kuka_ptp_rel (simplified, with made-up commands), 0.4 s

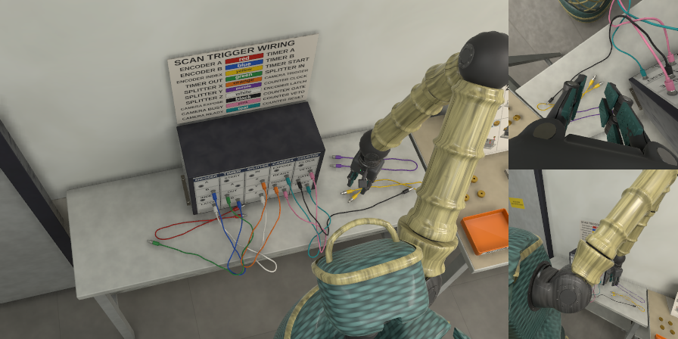R joints 160 32 -31 139 -74 -16 107, 395 -489 190, 1 -3 -100, 97 26 0, 34. Torso joints 787. Base. Camera 11 340 1729, 36 -34 -87, -65 -76 3

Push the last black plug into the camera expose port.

PTP_REL {A1 0.75, A2 6.10, A3 -12.09, A4 -5.58, A5 8.47, A6 2.79, A7 -1.23}
